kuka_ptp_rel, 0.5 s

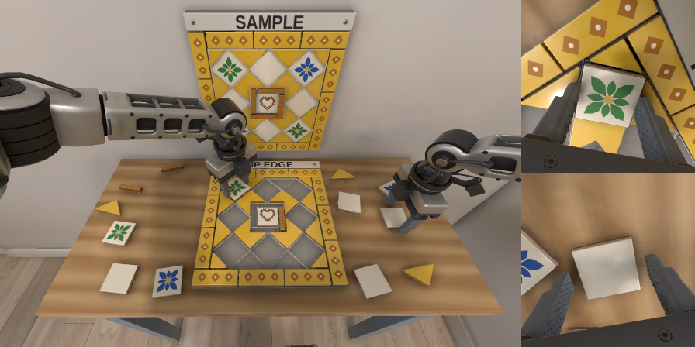R joints 85 65 -114 102 -99 63 -49, 397 -339 22, 0 0 -100, -100 3 0, 71. L joints 83 16 -108 76 -92 70 -74, 483 55 36, 0 0 -100, 70 -72 0, 54. Torso joints 412. Base. Head -1 49. Camera 118 -2 502, 66 -1 -75, -2 -100 0

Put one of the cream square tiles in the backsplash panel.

R: PTP_REL {A1 -0.52, A2 -0.24, A3 0.01, A4 -0.34, A5 -0.22, A6 -0.43, A7 0.55}
R: GRIP(30.7)
L: PTP_REL {A1 -0.23, A2 -0.13, A3 -0.07, A4 -0.29, A5 -0.10, A6 -0.17, A7 -0.11}
L: GRIP(76.8)
